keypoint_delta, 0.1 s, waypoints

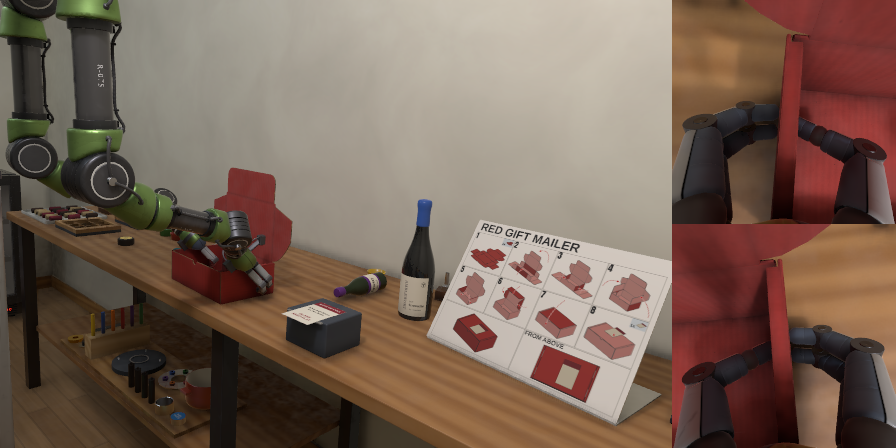R -174 441 1338, 43 81 40, 69 -1 -72, 9, tips 0 -14 127, 12 13 130, -12 13 130. L -347 442 1516, 40 82 40, 70 1 -71, 9, tips 0 14 127, 12 -13 129, -12 -13 130. Base. Camera 463, 1 19 98, 100 -7 0

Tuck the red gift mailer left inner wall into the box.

R499505499493498512511498492t500491501i500510500m500510500 L499504499515496492497496512t500509501i500490500m500490500 B500500500
